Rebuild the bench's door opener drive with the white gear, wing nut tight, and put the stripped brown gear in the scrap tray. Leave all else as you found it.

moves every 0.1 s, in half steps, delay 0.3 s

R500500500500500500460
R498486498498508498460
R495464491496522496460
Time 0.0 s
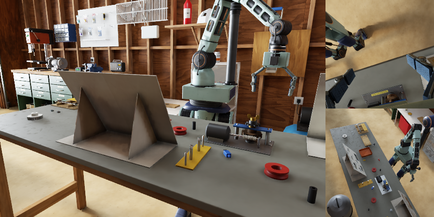C514 R621542498498600502581503441138e581422557

R479452474496536496460
R461456449498548498460
R448470426500556500460
R439488417502560500460
R435498410502562500471
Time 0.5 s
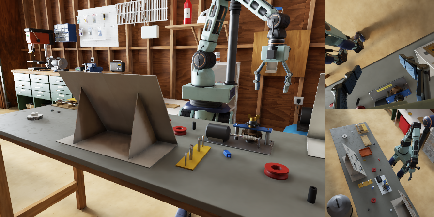C514 R616533492500600499563499423093e577421559

R433500410500562500500
R433500412498562502500
R433500412498562502500
R433504410498562500500
R433506410500562500500
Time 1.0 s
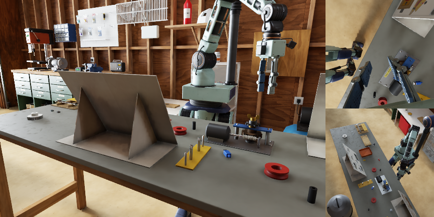C514 R599532469500600501511500401050e580425547

R442514423500556500500
R456528441498546502500e515536451
R472532461498534502500
R488530481498522500500
R495520493498512500500
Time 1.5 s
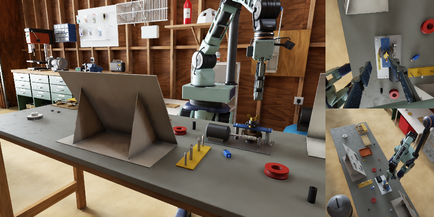C514 R583535448500600501458501409050e583435530

hold
R502502502498502502500
hold
hold
R500500500500498500492
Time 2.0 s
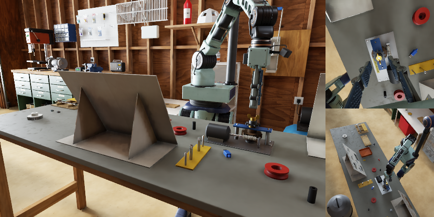C514 R581539445500600500448500415050e585438527

R500512500
R500524502500500498500
R500538504
R498544504500502500500
R500538504
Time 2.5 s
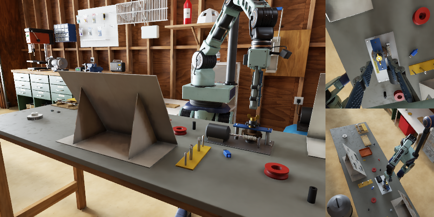C514 R581542445500600500448500414042e585438527

R500528500
R500520500
R500514500
hold
hold
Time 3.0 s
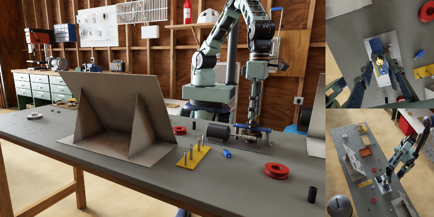C514 R581551446500600500447500415042e586441524

R500500500500500500460
R500500500500500500460
R500500500500500500460
hold
hold
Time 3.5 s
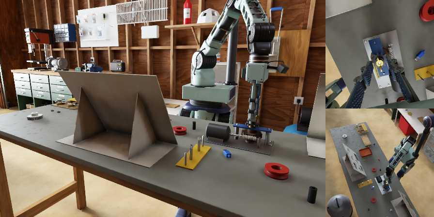C514 R581552446500600500447500415033e586441524

hold
hold
hold
R500500500500456500500
R500500500500412500500
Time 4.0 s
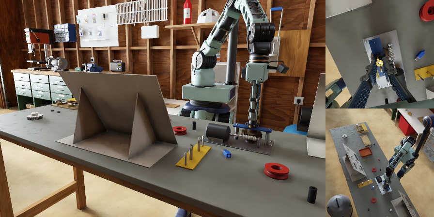C514 R581552446500600500447500415018e586441524

R500500500500396500500
R500498500500396500500
R500498500500394498500
R500498500500394498500
R500498500500396500500
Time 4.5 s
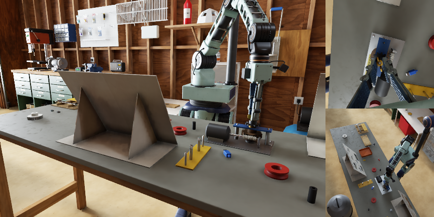C514 R581552446500600500516500401018e580439523

R500498500500396500500
R500498500500394498500
R500498500500394498500
R500498500500394500500
R500498500498398500500
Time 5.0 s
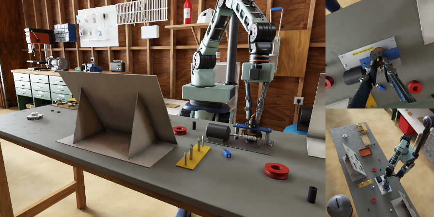C514 R581552446500600500591500459018e572438522

R500498500498394498500
R500498500500394500500e478500496
R500498500500396500500
R500498500500394500500
R500498500500394500500
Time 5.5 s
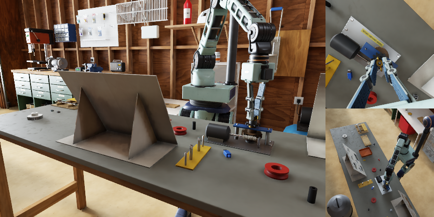C514 R581552446500600500584500554018e565438521

R500498500500396500500
R500498500500394500500
R500498500500394500500
R500498500498394498500
R500498500498396498500
